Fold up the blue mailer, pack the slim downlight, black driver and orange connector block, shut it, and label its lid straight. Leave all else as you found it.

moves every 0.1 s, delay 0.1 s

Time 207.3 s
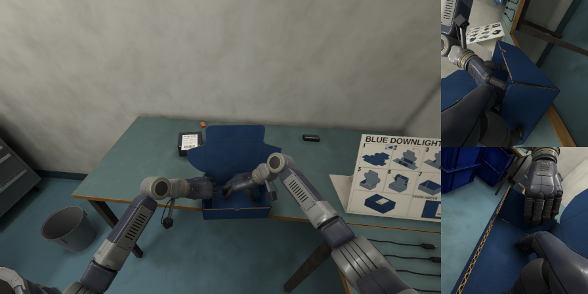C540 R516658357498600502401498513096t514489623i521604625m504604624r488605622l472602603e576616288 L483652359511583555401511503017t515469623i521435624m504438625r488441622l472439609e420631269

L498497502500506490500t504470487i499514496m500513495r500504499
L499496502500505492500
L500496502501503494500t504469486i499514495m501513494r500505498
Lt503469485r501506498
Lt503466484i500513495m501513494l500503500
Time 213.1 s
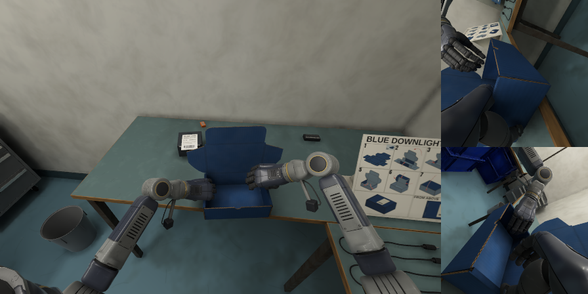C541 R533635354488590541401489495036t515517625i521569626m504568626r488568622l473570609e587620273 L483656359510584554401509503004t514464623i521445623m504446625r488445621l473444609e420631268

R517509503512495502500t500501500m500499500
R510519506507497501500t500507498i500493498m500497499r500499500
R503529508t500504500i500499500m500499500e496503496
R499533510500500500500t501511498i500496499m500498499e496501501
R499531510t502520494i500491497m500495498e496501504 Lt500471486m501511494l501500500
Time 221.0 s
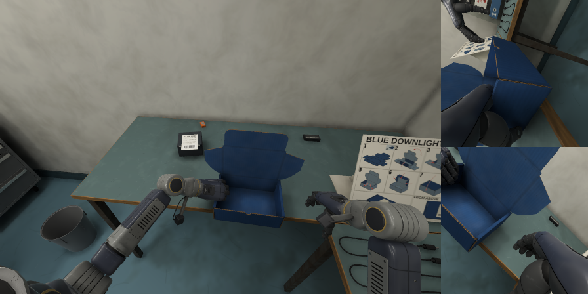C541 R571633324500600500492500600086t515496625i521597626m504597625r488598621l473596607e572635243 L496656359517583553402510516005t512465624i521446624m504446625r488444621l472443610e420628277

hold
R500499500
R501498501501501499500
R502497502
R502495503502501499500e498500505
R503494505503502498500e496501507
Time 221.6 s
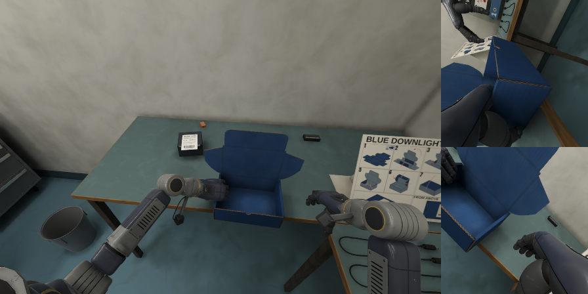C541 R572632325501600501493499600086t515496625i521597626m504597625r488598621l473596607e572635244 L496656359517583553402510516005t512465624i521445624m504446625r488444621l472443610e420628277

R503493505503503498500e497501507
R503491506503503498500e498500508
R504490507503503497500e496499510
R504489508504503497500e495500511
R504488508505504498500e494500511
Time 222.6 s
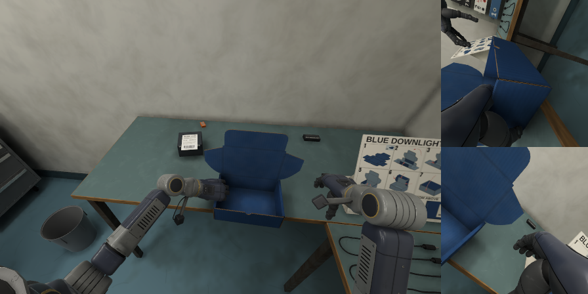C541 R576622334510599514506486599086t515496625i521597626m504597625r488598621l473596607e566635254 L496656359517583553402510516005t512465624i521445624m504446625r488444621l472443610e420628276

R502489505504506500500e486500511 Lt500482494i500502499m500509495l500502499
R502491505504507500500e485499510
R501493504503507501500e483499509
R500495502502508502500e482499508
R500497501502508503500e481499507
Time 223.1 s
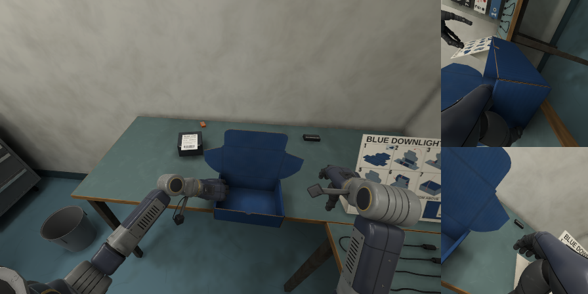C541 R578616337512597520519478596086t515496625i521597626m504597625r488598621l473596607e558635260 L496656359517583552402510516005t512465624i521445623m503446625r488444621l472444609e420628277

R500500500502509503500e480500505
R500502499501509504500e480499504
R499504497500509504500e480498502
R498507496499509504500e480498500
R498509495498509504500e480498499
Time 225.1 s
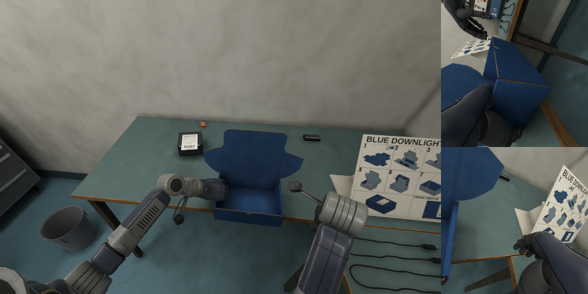C541 R574635324500600501568499573086t515496625i521597626m504597625r488598621l473596607e526632252 L496656359517583552402510516005t512465624i521445623m503446625r488444621l472444609e420628277

hold
hold
hold
B502500500
B507499500
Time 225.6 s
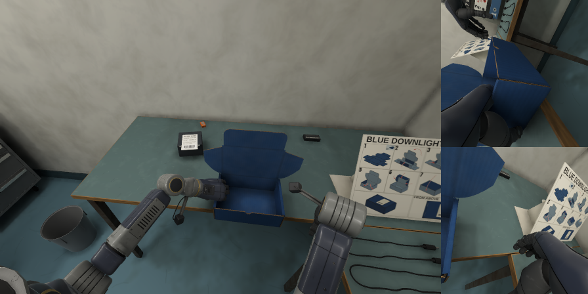C541 R574636324500600500569500572086t515496625i521597626m504597625r488598621l473596607e526632252 L496656359517583552402510516005t512465624i521445623m503446625r488444621l472444609e420628277

B514498500
B521497500
B528496500
B535495500
B541494499
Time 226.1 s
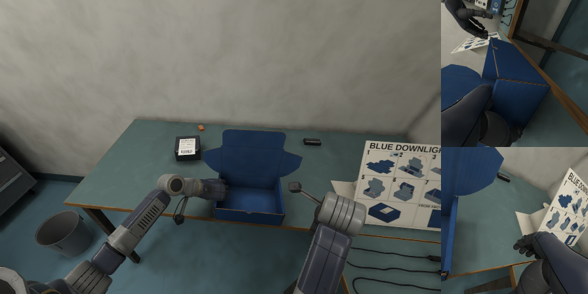C541 R574636324500600500569500572086t515496625i521597626m504597625r488598621l473596607e526632251 L496656360517583553402510516005t512465624i521445624m503446625r488445621l472444609e420628275

B546493499
B550492500
B554492500
B557492499
B559492499
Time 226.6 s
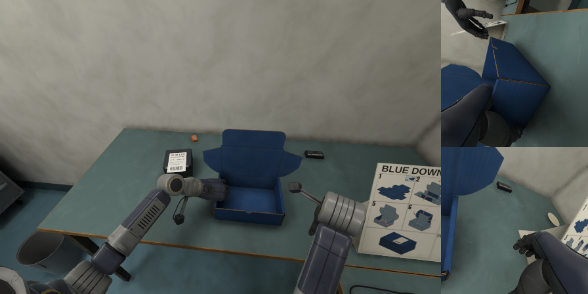C541 R574636324500600500569500572086t515496625i521597626m504597625r488598621l473596607e525632249 L496656359517583552402510516005t512465624i521445624m503446625r488445621l472444609e419628274

Lm502510495r500501500 B560491500
B561491500
B560491500
B558492499
B555492499
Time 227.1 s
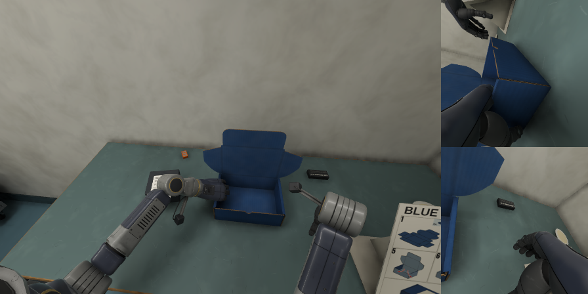C541 R574636324500600500569500572086t515496625i521597626m504597625r488598621l473596607e525632248 L496656359517583553402510516005t512465624i521445624m504446625r488444622l472444609e419628273

B552492500
B548493500
B544494500
B538495500
B532495500
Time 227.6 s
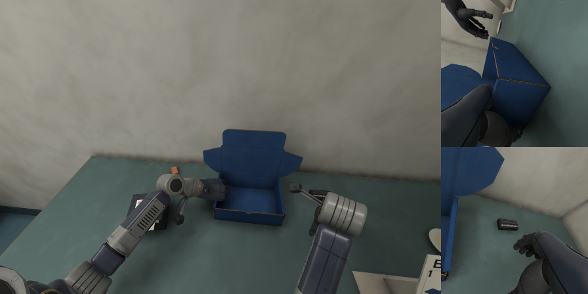C541 R574636324500600500569500572086t515496625i521597626m504597625r488598621l473596607e525632249 L495656359517583553402510516005t512465624i521445624m504446625r488444622l472444609e419628274

B525496499
B518497499
B511499500
hold
hold
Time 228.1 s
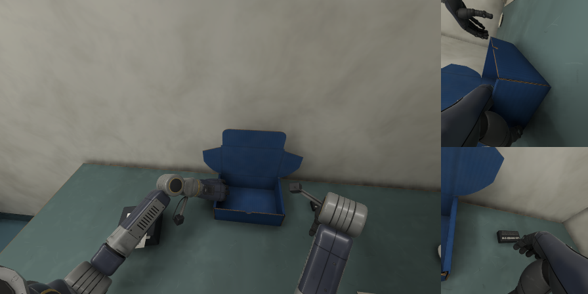C541 R574636323500600500569500572086t515496625i521597626m504597625r488598621l473596607e526632251 L495656359517583553402510516005t512465624i521445624m504446625r488444622l472444609e420628275

hold
hold
Lt498489496i499500500m501508496l501500500
hold
Lt498488496i500501500
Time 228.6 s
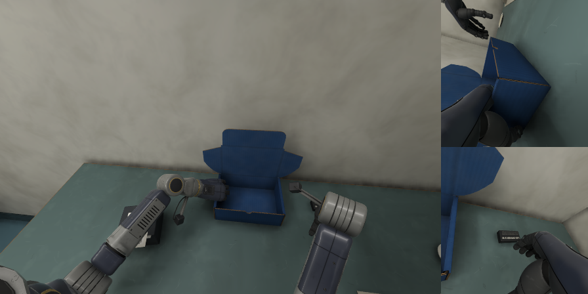C541 R574636324500600500569500572086t515496625i521597626m504597625r488598621l473596607e526632252 L496656359517583553402510516005t512465624i521445624m504446625r488444622l472444609e420628277

Lt498485495i501502499r500502499
Lt499483494i500503498m500509495
hold
R505501498500502500500t500494500i500506500m500506500r500506500l499507497 L500499499500500500500t499488496i500502500m500507497r500501500
R523504496500511500500t501487496i500514496m500514497r500513498l499515491 Lt500496499i500501500m500502499
R541507493500519500500t500481492i500520490m500520492r500521492l499519488 Lt500501500i500499500m500499500r500499500l500499500
R548508491500522500500t499483492i500516491 Lt500502500i500497500m500498500r500498500l500497500
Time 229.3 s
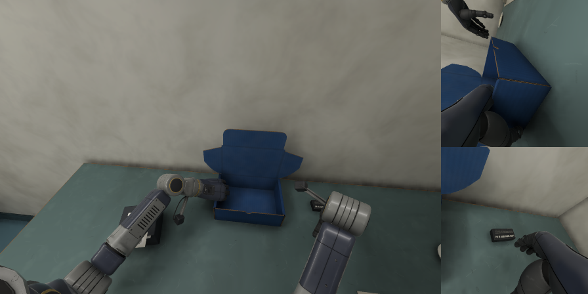C541 R581637323500600500577500564096t515488622i521607623m504607624r488607620l472604602e526632253 L496656359517583552402510516006t513466624i521444624m505445625r487444622l473443609e420628277

R549508491501523500500t497490494m500510494r500510494 Lt500503500i500496501m500497500r500496500
R549508491501523500500t499496497l500504496 Lt500504500i500495501m500495500r500494500l500494500
R549508491500521499500t501498498i500501499r500502499l500504496e504489533 L499497497t501507500i500492501m500489500r500490500l500492500
R549506492500517499500 L497484489t502505500l500492500
R548504491500512499500 L494471481i500495501l500493500
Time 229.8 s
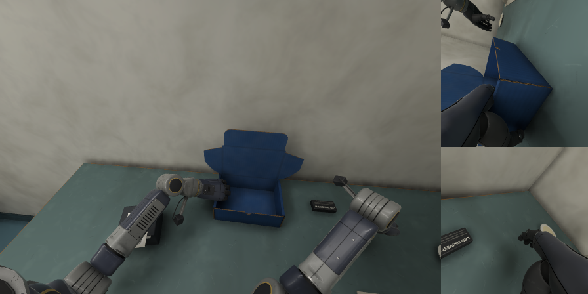C541 R608642319499600500596501528096t514474615i521620615m503620617r487621613l473614595e527627269 L495654358517583553402510516021t513473624i521437625m505436625r487435622l473435609e420628276

R549503490500508499500 L493466478m499498500
R550502490500505499500 L492467478499499500500t501504500i500495500m499496500r500495500l500494500
R549502491501504499500 L486472483496494498500t501512500i500487500m499488500r500488500l500488500
R549502491501505499500 L480478489493488496500t500514500i500486500m500487500r500488500
R549501491500505499500e533485523 L474484493490483494500t500510500m500490500r500490500l500491500
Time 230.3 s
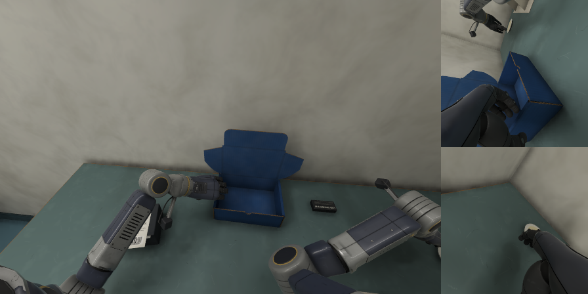C541 R635644314499600500599501514096t515474614i521620615m503621617r487621613l472615594e540622285 L489638348516585551401513509041t515481624i521425625m504425625r487425622l473422610e418629270

R549501491500504499500 L471488496489480493500l500495500
R549501491501504499500 L470489497488479493500
R549501491500505499500 L469488496488479494500
R549502491500505499500 L469488496488479494500e498500493
R548502492500504499500 L469489497488478493500
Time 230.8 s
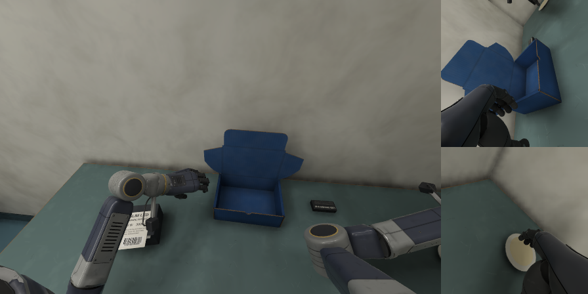C541 R660645310499600500600501506096t515474614i521620615m503621617r487621613l472615594e560613294 L475632345511592538407523472054t515488624i521419625m504418625r487418622l473415610e421632262

R548501491500504499500 L469489497488479493500
R544500492501504499500 L469488496488479493500
R526500495 L468488496487479493500
L471490497489481494500
R499498501500500499500 L482495498494489497500
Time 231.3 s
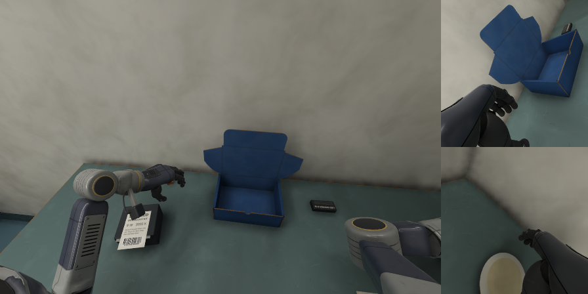C541 R683646306499600500600501499096t515474614i521620615m503621617r487621613l472615594e580605295 L456625343513597519433522430054t515488624i521419625m504418625r487418622l473415610e419632260

hold
hold
R499500499 L501499499500500500500
R499500499
hold
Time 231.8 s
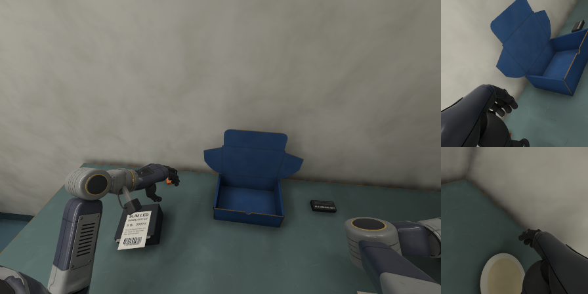C541 R683646306500600500600500499096t515474614i521620615m503621617r487621613l472615594e580605294 L453625342513598516438521425054t515488624i521419625m504418625r487418622l473415610e418631260

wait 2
L498500499
R499499500 L498499498
L498499498
hold
R499499499
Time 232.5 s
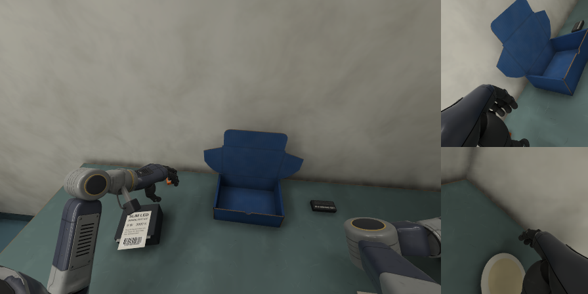C541 R683646306500600500600500499096t515474614i521620615m503621617r487621613l472615594e580605294 L453624342513598516438521425054t515488624i521419625m504418625r487418622l473415610e418631260

hold
R499510496t500502501i500499500m501499500r500498501l499501500e498502500
R498530491t500505503i500497502m501498501e497509494
R498535490t500504503i500496503m500496503r500496503l500499501
R499524494t500501501i499500500m500499500r500497502
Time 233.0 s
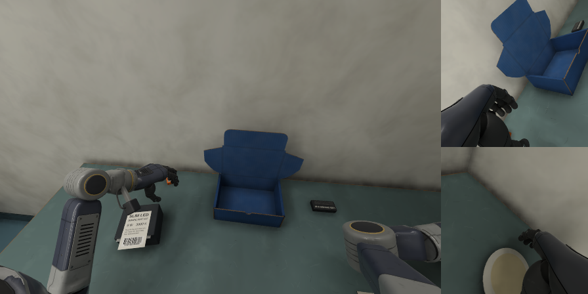C541 R682654304500600500600500499096t515476616i521618616m504619617r487620614l472615594e579607293 L453625342513598516438521425054t515488624i521419625m504418625r487418622l473415610e418631260

R500512498i500498502m500498502r500497502l500498502
R499506499t500501501i500501500m500501500
R499503499t500502501i500498501m500499501r500495503l500495504
Rt500499500i500496502m500497502r500497502l500497502
Rt500504502i500494503m500495503r500495503l500495503
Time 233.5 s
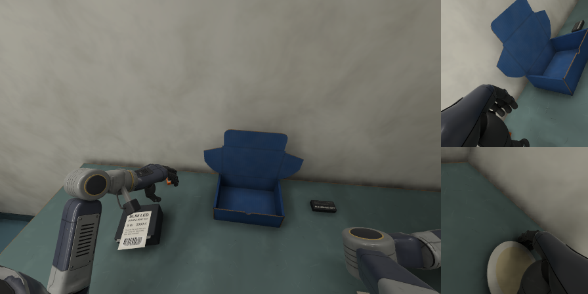C541 R682660304500600500600500499096t515478618i521616618m504618619r488614617l472611597e579610291 L453625342513598516438521425054t515488624i521419625m504418625r487418622l473415610e418631260

Ri500496503r500495503l500496503
Ri500496502m500494503l500495504
Rt501503501i500496502m500493503r500495502l500495503
Rt501505503i500495503r500495501l500495503
Ri500497502m500492503
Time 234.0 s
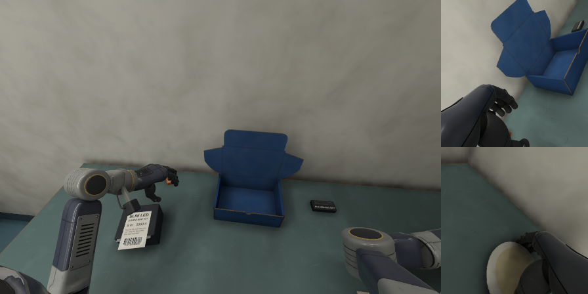C541 R683659304501600500600499499096t515482620i521609622m504616621r488607621l472604602e579610291 L453625342513598516438521425054t515488624i521419625m504418625r487418622l473415610e418631260

Rt500504502i500496502m500493503r500494500
Rt500501500i500499500m500493503r500494500
Rm500493503r500498500
Rm500492503r500500501
Rt500501500i500501500
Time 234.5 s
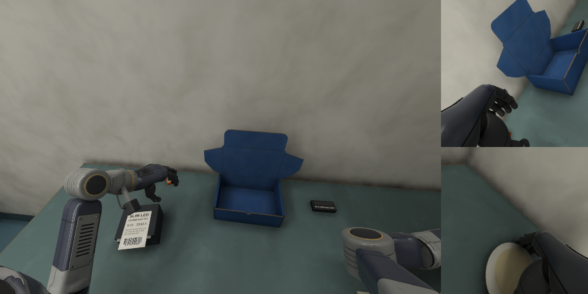C541 R683659304502600500600498499096t515483620i521608623m504613623r487602621l472602603e579610291 L453625342513598516438521425054t515488624i521419625m504418625r487418622l473415610e419631260

Rm500491502
hold
Rr500501500l500503498
Rt500503501i500497501m500496501l500504498
Rt500508502i500494502m501494501r500499500
Rt500512503i500492502m501493501r500499500
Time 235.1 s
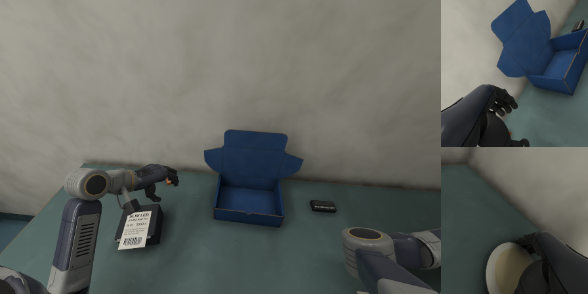C541 R683659304502600500600498499096t515484621i521608623m503613623r487604622l472605601e579610291 L453625342513598516438521425054t515488624i521419625m504418625r487418622l473415610e419631260

Rt500511503i500492503m501491502l500499501
R490503500m500492502r500498501
R475503503t499509502r500497501
R463503506500501502500i499489503l500499501
R459503507
R459503507e466512499
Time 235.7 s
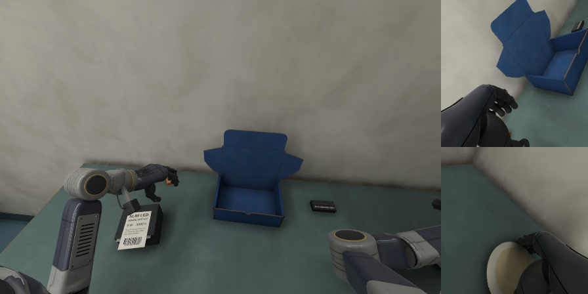C541 R674659305502600500600498498096t516488622i521609623m504610624r487604622l472604602e570614291 L453625342513598516438521425054t515488624i521419625m504418625r487418622l473415610e418631260

R460503506
R461503506500501502500
R461503506
R460503506
R460502507
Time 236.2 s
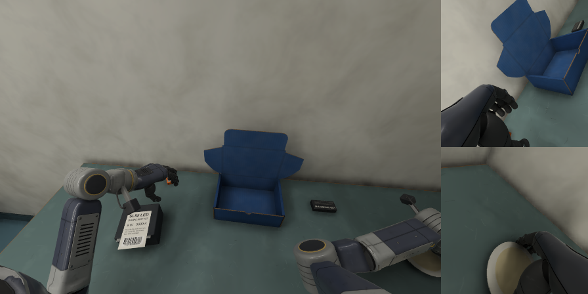C541 R654658309502600501600498497096t515488622i521608623m504610624r487604622l472604603e552621287 L453624342513598516438521425054t515488624i521419625m504418625r487418622l473415610e418631260

R460502507500501502500e473506487
R461502506e474505487
R461502506t499507502r502496501l500501499
R461502506
R461502507
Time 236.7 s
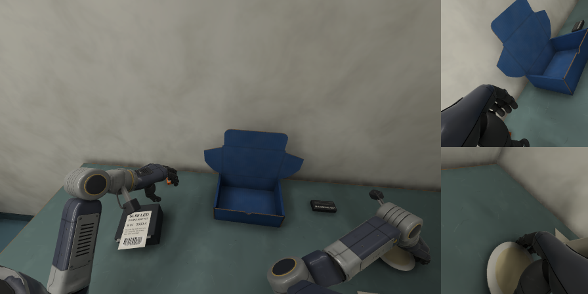C541 R633658312502600501600498496096t515487622i521608623m504610624r487604622l472604602e537626278 L453624342513598516438521425054t515488624i521419625m504418625r487418622l473415610e418631260

R461502508t500509502m500495501r501498500l500502499
R461502508
R461502509500499502500
R462502509t500507502r501495501e485500486
R462502509499499502500e485499487
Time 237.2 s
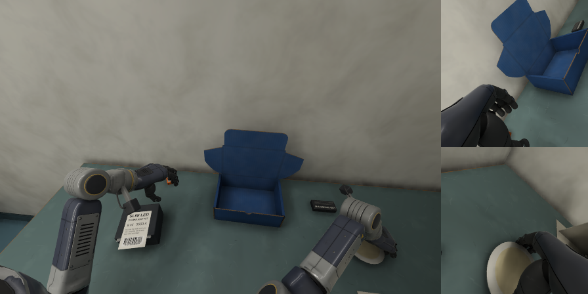C541 R612658317502600501600498497096t515487622i521608623m503609624r488605621l472606601e528629267 L453624342513598516438521425054t515488624i521419625m504418625r487418622l473415610e418631260

R461502509500495502500e488501483
R461502506500491502500
R460502504500486502500
R460502503500481502500
R464503500499478502500
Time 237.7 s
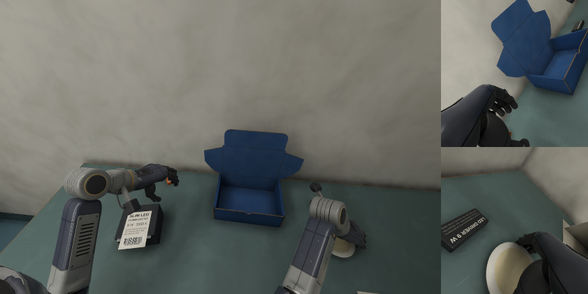C541 R592658321501600501600498510096t516485622i521607623m503609624r488603622l472606601e524631254 L453625342513598516438521425054t515488624i521419625m504418625r487418622l473415610e419631260

R470503497499476501500e521510462
R475502497500474502500e510504467
R480502497500472502500e487495478
R485502496499471501500e472489487
R490502496499471501500e473489495
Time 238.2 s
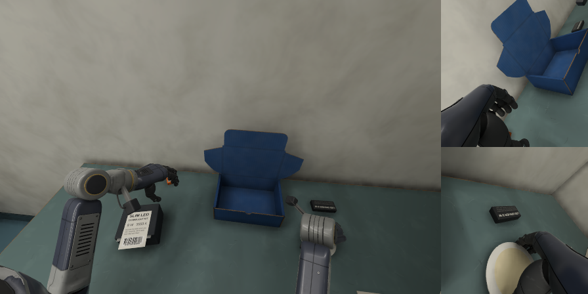C541 R578659320501600501588499548096t516485622i521607623m503609624r488603622l472606601e527633237 L453624342513598516438521425054t515488624i521419625m504418625r487418622l473415610e418631260

R494502496500477501500e478491500
R494502495500488501500t498508502i499491503m502497501r500497501l500499501e481491501
R494502495499496501500e486492501
hold
hold
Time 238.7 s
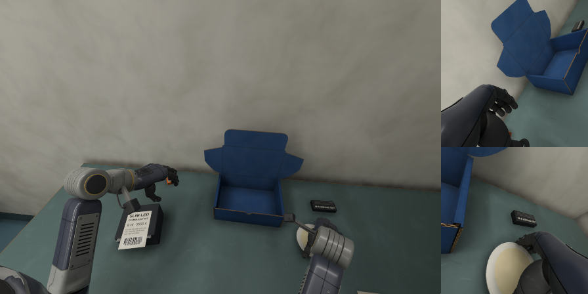C541 R574658318501600501564499577096t515485622i521607623m503609624r487603622l472605601e516628235 L453625342513598516438521425054t515488624i521419625m504418625r487418622l473415610e419631260

R498503498r501498500l500499501
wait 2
Rt500508502r501497501l499501500
hold
L502499499
Rl500499501
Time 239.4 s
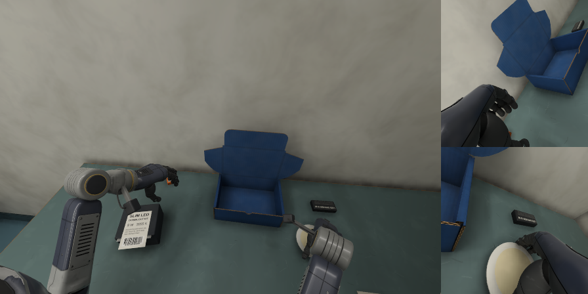C541 R574659318501600501564499577096t515486622i521608623m504609624r487604622l472603603e515628235 L453625342513598516438521425054t515488624i521419625m504418625r487418622l473415610e419631260

hold
hold
Ri499490503l500502499 B498501500
B492504500
R498502498 B483508501
R497502496 B473512501
